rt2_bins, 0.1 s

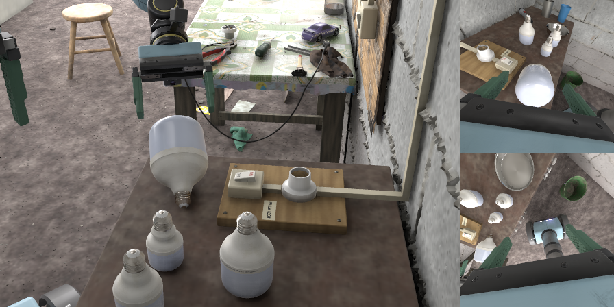R 418 51 287, 0 0 -100, 0 -100 0, 110. L 231 416 124, 75 -43 -51, -50 -87 0, 110. Camera 977 -31 554, -68 51 -52, 61 79 -2

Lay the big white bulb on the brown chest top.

0 128 128 128 128 128 128 0 126 129 137 128 128 128 0
